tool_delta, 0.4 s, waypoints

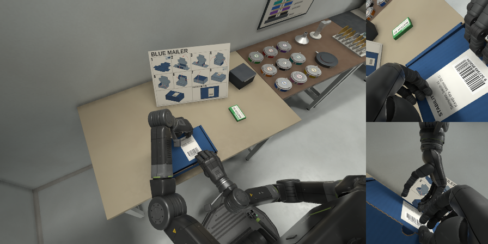R 81 796 274, -38 69 62, -34 -73 60, 4, tips 17 44 120, 21 63 125, 4 63 125, -13 64 122, -27 65 109. L 3 786 378, -11 99 -5, -87 -12 -47, 41, tips 15 -19 124, 21 -75 126, 4 -76 126, -12 -75 122, -28 -76 109. Base. Camera 885, 1 86 51, 100 -1 0

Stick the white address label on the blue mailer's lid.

R502504494501500500550t510450504i500500500m500500500r500500499l500500500 L499502504499501500501t500500500i500498500m499501500l501500500 B500500500
